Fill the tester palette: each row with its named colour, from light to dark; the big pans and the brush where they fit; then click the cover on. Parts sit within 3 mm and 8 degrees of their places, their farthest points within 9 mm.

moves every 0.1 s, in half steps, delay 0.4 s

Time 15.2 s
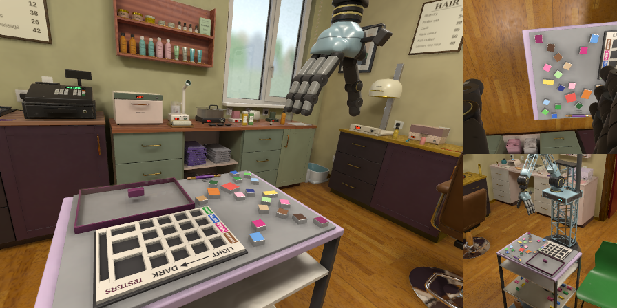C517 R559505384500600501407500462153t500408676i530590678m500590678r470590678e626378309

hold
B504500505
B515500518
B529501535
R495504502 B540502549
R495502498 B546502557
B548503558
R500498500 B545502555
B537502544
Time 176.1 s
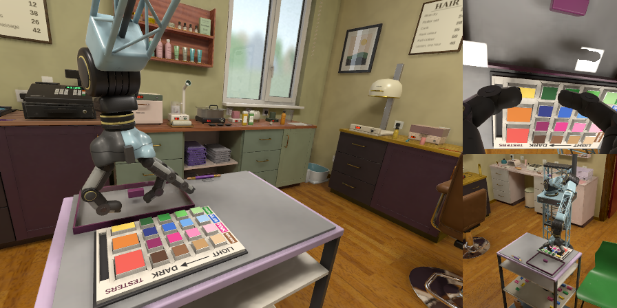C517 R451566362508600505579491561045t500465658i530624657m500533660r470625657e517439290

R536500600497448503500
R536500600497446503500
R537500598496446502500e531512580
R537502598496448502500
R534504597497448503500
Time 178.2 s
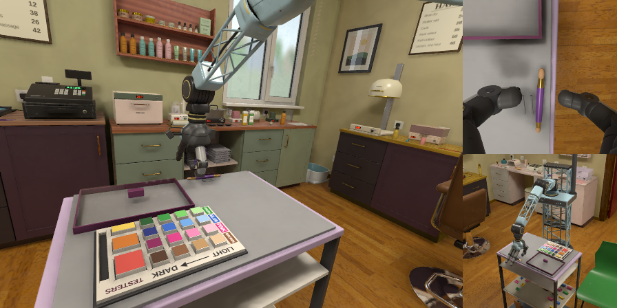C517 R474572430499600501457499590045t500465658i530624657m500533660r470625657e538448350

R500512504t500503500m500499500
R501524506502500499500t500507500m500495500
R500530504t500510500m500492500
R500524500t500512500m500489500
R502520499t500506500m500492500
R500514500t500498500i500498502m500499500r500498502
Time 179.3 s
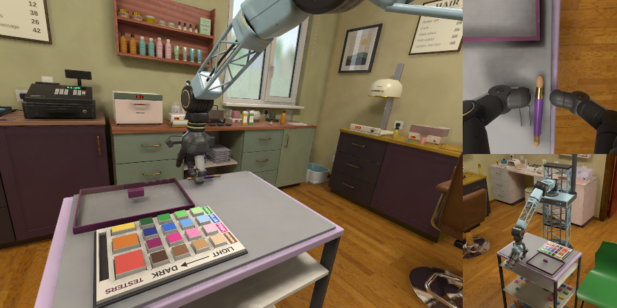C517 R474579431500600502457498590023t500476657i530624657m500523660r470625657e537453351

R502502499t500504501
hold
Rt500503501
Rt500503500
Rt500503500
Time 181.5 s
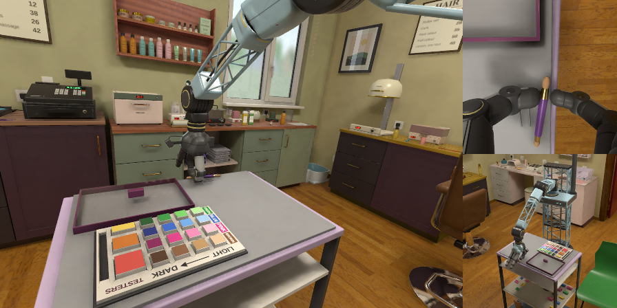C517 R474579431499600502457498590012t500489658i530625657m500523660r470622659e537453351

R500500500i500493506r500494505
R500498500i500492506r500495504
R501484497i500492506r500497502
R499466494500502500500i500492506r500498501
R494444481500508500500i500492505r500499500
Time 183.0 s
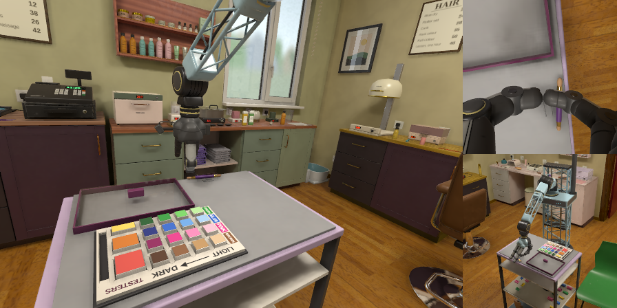C517 R470566421500600504472496596000t500491658i530624657m500514660r470619662e534441341

R501446502496500500500t500492500r500504496
R500442500t500496500r500502498
R501454502496500500500m500501500
R502474499
R501488502
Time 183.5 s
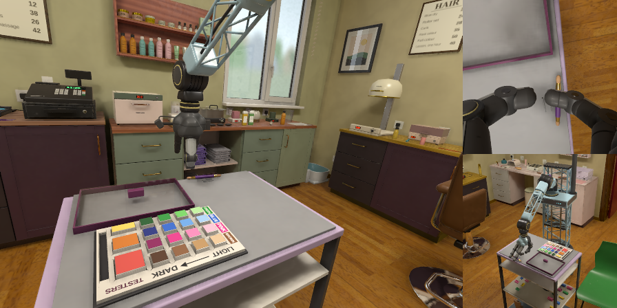C517 R470561421500600503472497596012t500482658i530624657m500517660r470623659e535439341

hold
hold
hold
hold
R502516504
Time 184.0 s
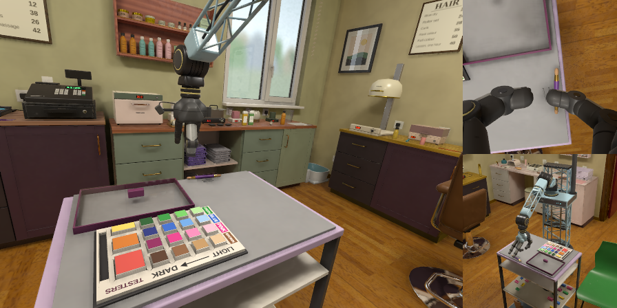C517 R470553421500600500472500596016t500479658i530624657m500518660r470624657e538435341

R503534512
R506558519500496500500
R509572525501492502500
R511566535501490502500
R513546544503490501500
R512528536503490501500
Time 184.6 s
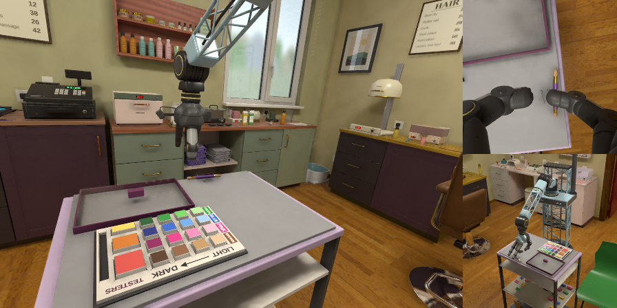C517 R470557423500600500472500596016t500479658i530624657m500518660r470624657e537437342

R507518521501492502500
R503510507
hold
hold
hold
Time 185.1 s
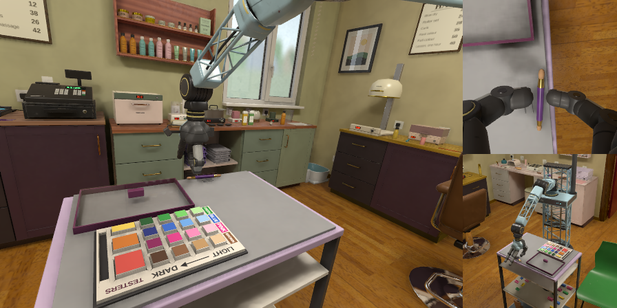C517 R473571432500600501463499593016t500479658i530624657m500518660r470624657e538450351

R503512501
R503524501502500499500
R503530501
R502526499
R502520499
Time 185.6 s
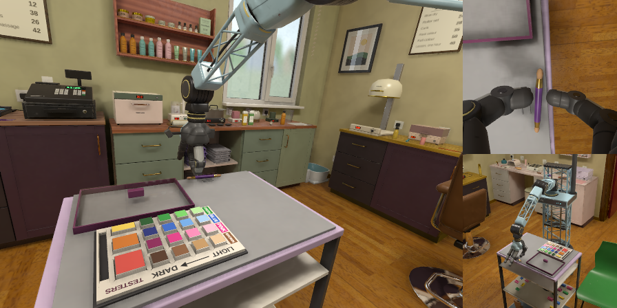C517 R473573432499600501462499593016t500479658i530624657m500518660r470624657e538450352

R500514500
hold
hold
hold
Rt500502500m500498500
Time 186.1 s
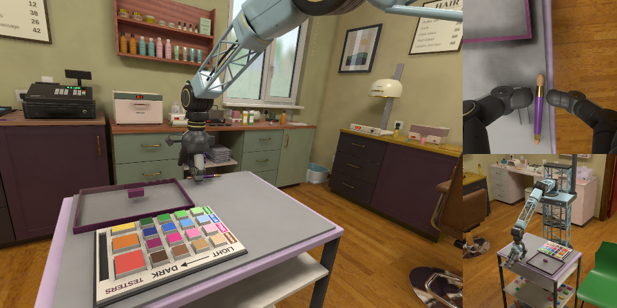C517 R474579432500600502462498593016t500479658i530624657m500518660r470624657e537454352

Rt500505500m500495500
hold
Rt500504500m500495500
Rt500504500m500495500
Rt500500499i500499500m500498498r500499501
Rt500501499i500496504m500496497r500493505
Rt500501498i500493506r500493506
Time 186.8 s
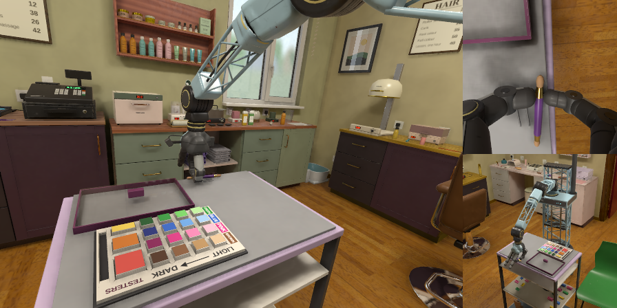C517 R474579432500600502462498593008t500483658i530624657m500514660r470624657e537454352

Rt500503499i500492506m500495498r500492506
Ri500492506r500492506
Ri500492506r500492506
Ri500492505r500492505
Ri500492505r500492505
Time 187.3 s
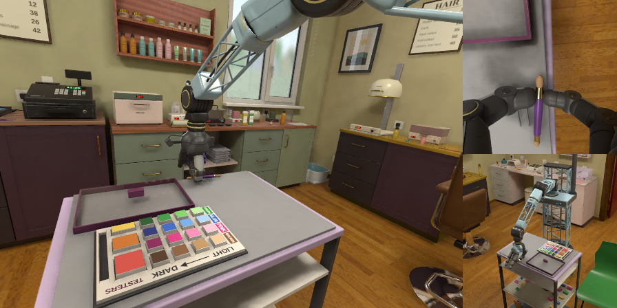C517 R474579432500600502462498593007t500483657i530620661m500513660r470619662e537454352

Ri500493505r500492505
R500496500i500492504r500492504
R500492500
R500478500i500498501m500495498
R500464496500502500500i500499501
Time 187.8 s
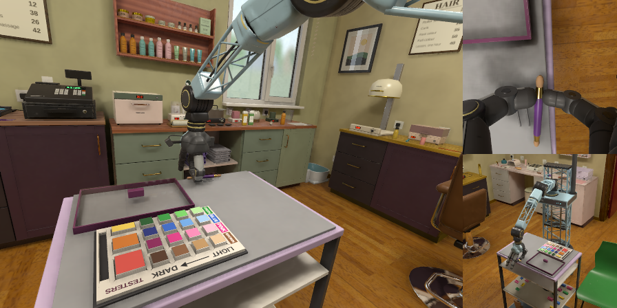C517 R474579432500600502462498593006t500484658i530607670m500513660r470607670e537454352

R492448477500508500500
R483444457502516499500
R471454430504526498500e473448429
R467472410505536498500
R463488401505542496500
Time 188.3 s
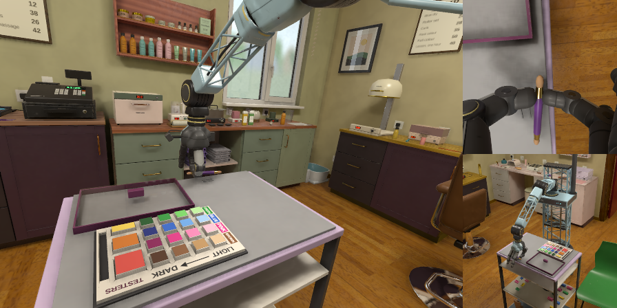C517 R474573432500600502464498593006t500484658i530602673m500513660r470600673e538451351

R462496399505544496500
R462500399505544496500
R462498399507544497500
R462500399507546497500
R462500399505546498500
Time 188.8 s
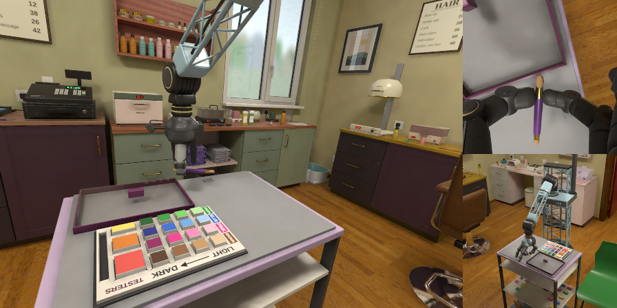C517 R466565410502600505493495600006t500484658i530600674m500513660r470600673e531439333

R462500399505544498500
R463500401505544496500
R463500401505544496500
R461502401505544498500e477522414
R462502399505544498500
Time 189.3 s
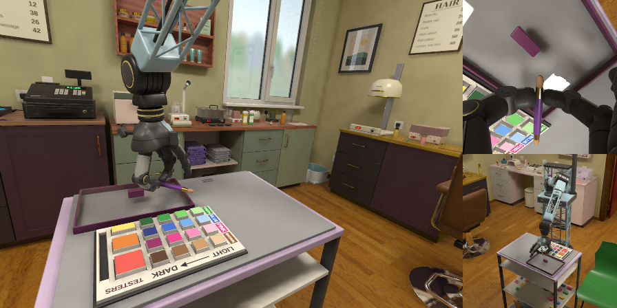C517 R456565382506599509536489593006t500484658i530600674m500513660r470600673e522436309

R463506401505544498500
R467514416505542498500
R475520434505536498500
R487526460504524498500
R495524483500514500500
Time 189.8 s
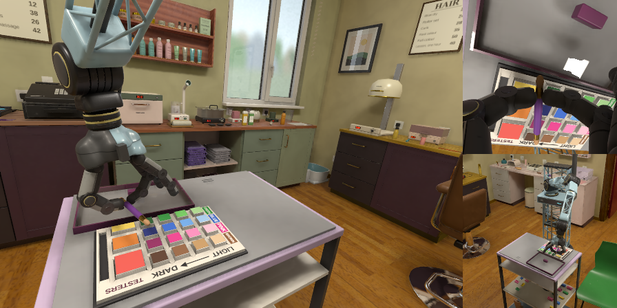C517 R445566352513599510573483567006t500484658i530600674m500513660r470600673e515442282

R501514497500508500500
hold
hold
hold
hold
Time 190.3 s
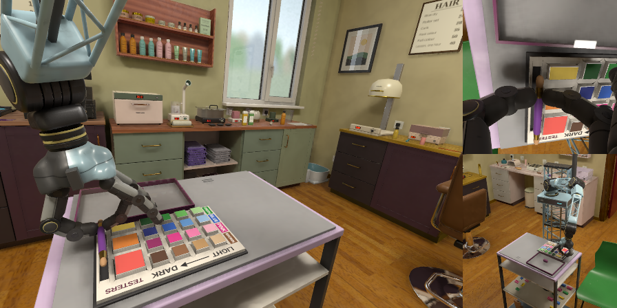C517 R442571342517598510585481549006t500484658i530600674m500513660r470600673e513449276

hold
hold
R501498502
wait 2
R500500500
hold
R500504500
R501514502498500501500
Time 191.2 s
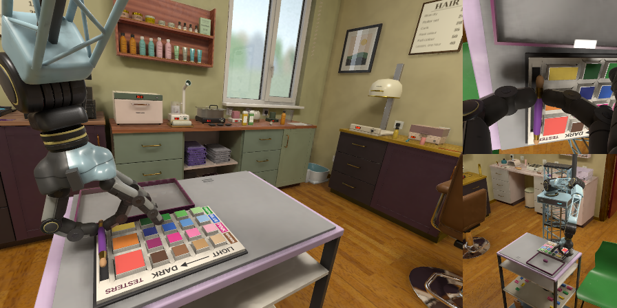C517 R442571342516598510585481549006t500484658i530600674m500513660r470600673e513449276

R501520502
R501522502
R499516498
R499512498
R500506500
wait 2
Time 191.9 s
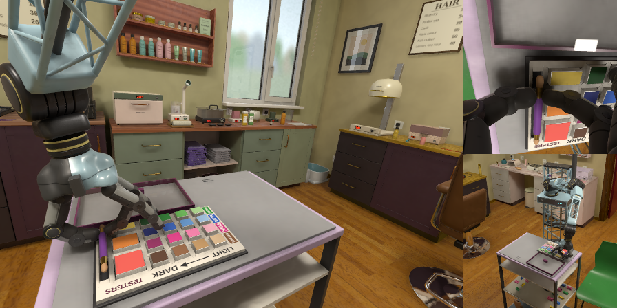C517 R442575343516598509585481549006t500484658i530600674m500513660r470600673e512451277

Rt500502499m500498499
Rt500500501m500499500
Rt500499500m500501500
hold
Rt500498500m500501499
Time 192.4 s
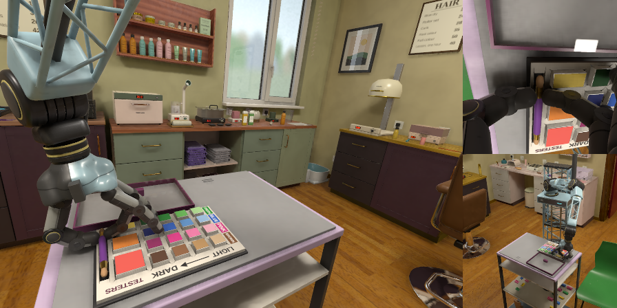C517 R442576342516598509585481549006t500484658i530601674m500513660r470600673e512452277

Rt500498500m500501499
Rt500496500m500503499
Rt500495500m500503500
Rm500502500
hold
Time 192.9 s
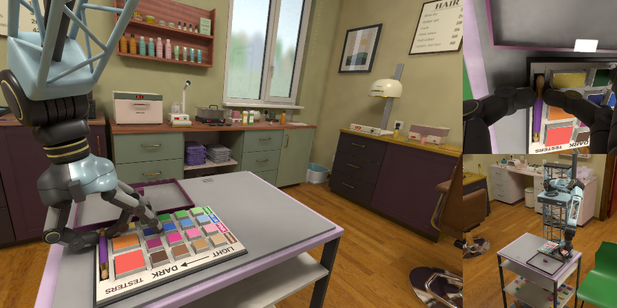C517 R442576343516598509585481549008t500483657i530601674m500514660r470600673e512452277

R500496500t500498501
R500486500
R501470502499500503500t500501501
R501454506497500508500t500502500i500510494m500501500r500510494
R502450514493500514500i500516490r500517490
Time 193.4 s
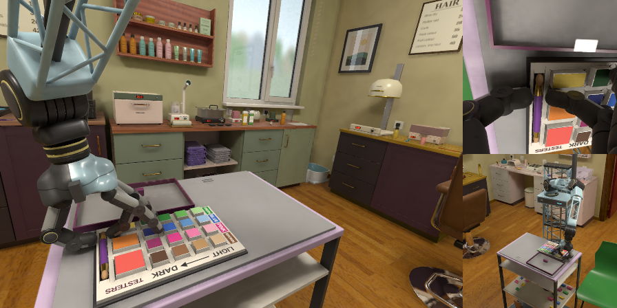C517 R442576343516598509585481549015t500479657i530601674m500517660r470600673e512452277

R503456527488500518500i500519487r500518489
R502470530488500518500t500501500i500514490r500515490
R502486525491502515500i500509492r500509493
R502496514495502509500i500505495r500505495
Ri500503497r500502498
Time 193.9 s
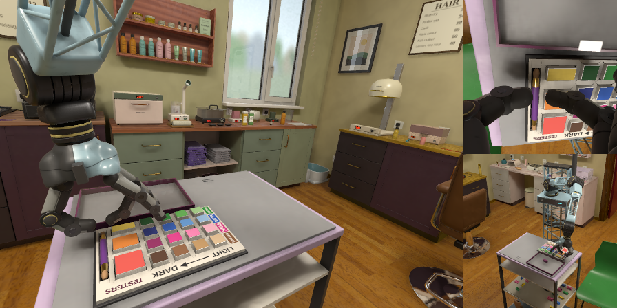C517 R442567344509599506586489550015t500479658i530611667m500518660r470612667e516441281

Rr500504496
Ri500502499r500505496
hold
Rt500497503m500503503
Rt500483515m500518514
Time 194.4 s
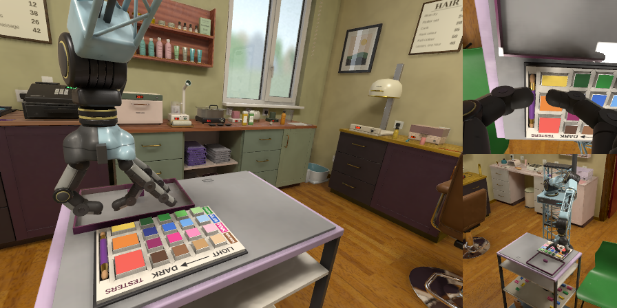C517 R442564349500600500587500550015t500480658i530623658m500518660r470620661e518436286

Rt500459522m500544521
Rt500441517m500559516
Rt500442505m500553504
Rt500462497m500533497
Rt500480495
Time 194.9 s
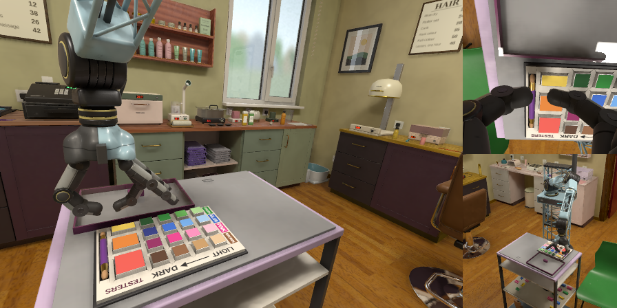C517 R442564349500600500587500549032t500472666i530625657m500528669r470625657e518436286

hold
hold
R500492500t500502500m500497500
R501486502498498501500t500506500m500493500
R500486515498490501500t500509500m500490500e501500508
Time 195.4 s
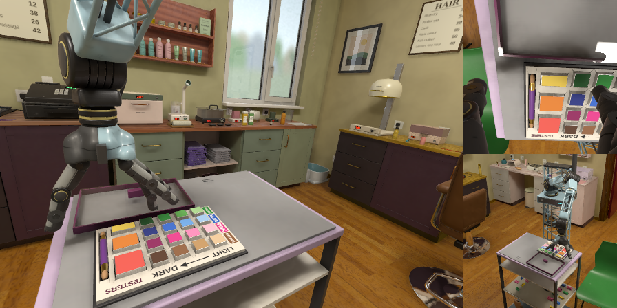C517 R442564349500600500587500549153t500410677i530625657m500589678r470625657e518436286

R500490530500480500500t500510499m500490499e501504517
R500496539500466500500t500509499m500490499
R502496543500454500500t500508499m500490499
R501498546500448500500t500507500m500490500
R500500544498444501500t500507500m500489500
